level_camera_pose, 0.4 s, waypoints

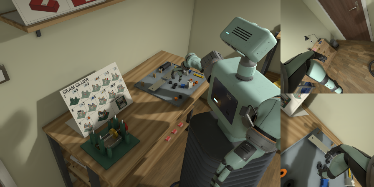R 249 871 1296, 2 100 -3, -69 4 72, 38, tips 13 14 104, 18 65 105, 3 65 105. L 223 516 328, 0 100 0, 84 0 55, 81, tips 13 10 103, 18 -89 104, 3 -90 105. Base. Camera 992, 0 61 79, 100 0 0
R562718574502600497431504572038t500500500i500500500m500500500 L556629332500600500584500555081t500500500i500500500m500500500 B500500500

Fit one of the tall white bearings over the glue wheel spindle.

R591727589500600500457500590038
